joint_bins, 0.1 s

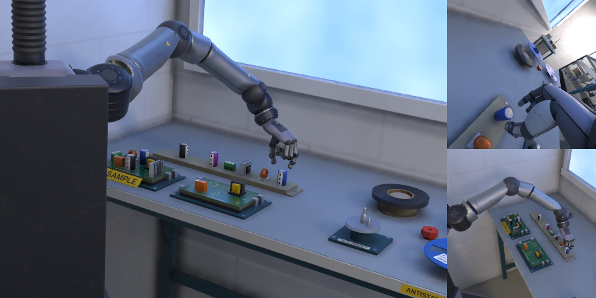R joints 119 40 -53 67 -8 -46 92, 235 -673 77, 0 1 -100, -81 -59 -1, 22, tips 13 15 104, 12 63 105, 6 37 62, -9 34 55. Torso joints 831. Base. Camera -1438 174 715, 88 -36 -31, -36 -93 6

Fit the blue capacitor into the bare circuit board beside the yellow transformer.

127 128 128 128 128 128 129 71 128 128 128 128 128 128 128 128 128 128 128 128 128 128 128 128
